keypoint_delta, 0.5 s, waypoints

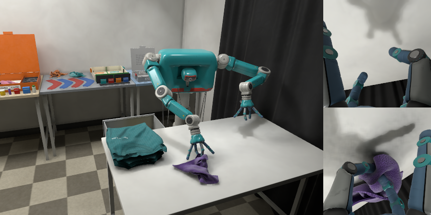R 250 789 1168, 22 81 -54, 30 -58 -76, 9, tips 0 -14 120, 86 0 117, 0 9 118, -84 0 118. L 610 678 1473, 12 94 -32, 64 17 75, 56, tips 0 35 123, 94 0 111, 0 -35 123, -93 0 112. Base. Camera 1615, 1 39 92, 100 -3 0

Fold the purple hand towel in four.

R501505497503495493498505507t500511496i508500494m500491496r491500494 L500500500503501503497499497t500500500i503500497m500500500r497500497 B500500500
